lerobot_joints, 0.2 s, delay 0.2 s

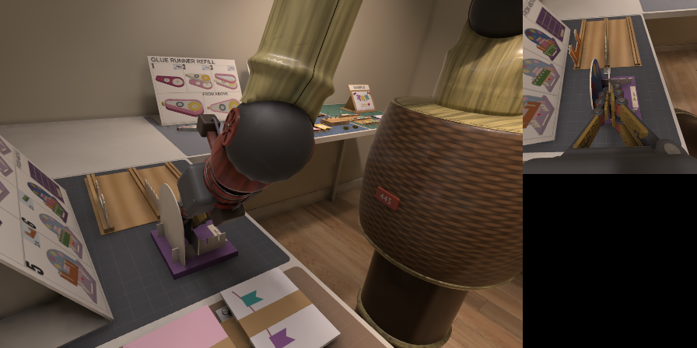R joints -16 42 29 90 -70 49 -24, 609 -33 78, 17 -68 -71, -97 -23 -2, 1. Torso joints 326. Camera 669 390 356, -37 -83 -42, -93 37 8
{"j1.pos": -16.4, "j2.pos": 41.7, "j3.pos": 29.0, "j4.pos": 90.4, "j5.pos": -70.3, "j6.pos": 48.5, "j7.pos": -23.7, "grip.pos": 1, "t1.pos": 325.6}

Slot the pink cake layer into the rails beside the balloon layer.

{"j1.pos": -16.4, "j2.pos": 43.0, "j3.pos": 29.5, "j4.pos": 89.4, "j5.pos": -71.1, "j6.pos": 48.1, "j7.pos": -22.5, "grip.pos": 0, "t1.pos": 325.6}
